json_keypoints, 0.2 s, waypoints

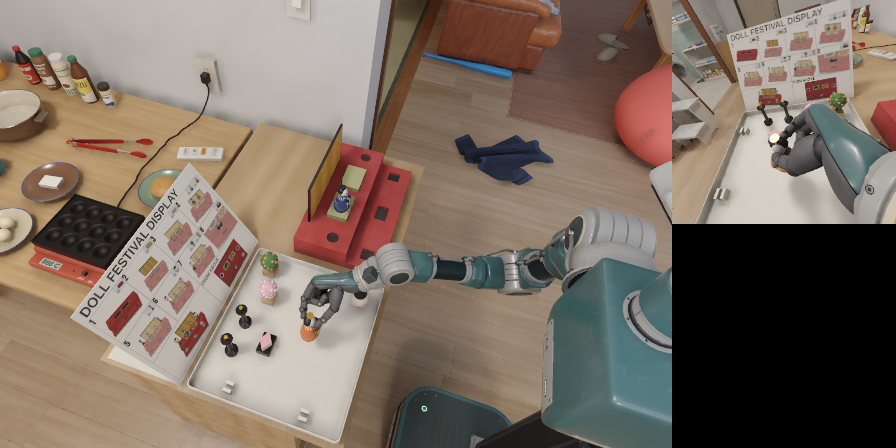R 508 -35 132, 20 74 -65, 97 -26 0, 10, tips 15 28 124, 15 63 125, 6 44 65, -10 41 58, -21 41 52. Base. Camera 379 319 1004, 15 -57 -81, -95 -31 5
{"arm": {"points": [484.3, -123.7, 209.6, 493.8, -31.3, 132.1, 523.0, -39.2, 132.1], "thumb": [15.2, 28.4, 124.3], "index": [15.1, 63.4, 125.3], "middle": [6.4, 43.9, 64.9], "ring": [-9.6, 40.6, 57.5], "little": [-21.4, 40.6, 51.9]}, "base": [0.0, 0.0, 0.000]}

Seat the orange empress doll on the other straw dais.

{"arm": {"points": [467.9, -227.7, 237.9, 482.3, -135.9, 161.3, 501.6, -141.1, 161.3], "thumb": [16.1, 40.5, 121.1], "index": [17.1, 51.8, 122.4], "middle": [6.3, 43.9, 64.8], "ring": [-9.6, 40.8, 57.1], "little": [-21.1, 40.6, 51.5]}, "base": [0.0, -0.1, 0.000]}
